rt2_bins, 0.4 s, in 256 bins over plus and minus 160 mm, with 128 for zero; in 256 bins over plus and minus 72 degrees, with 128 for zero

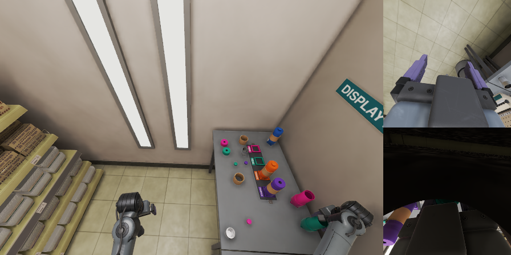R 188 -677 948, 0 1 -100, -100 2 0, 52. L 432 167 1009, 0 0 -100, 0 -100 0, 94. Base. Head -15 48. Camera 236 -20 1798, 64 -17 -75, -25 -97 0

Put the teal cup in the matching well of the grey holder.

0 155 159 159 128 128 133 127 128 128 128 128 128 128 0 128 128 128 128 128
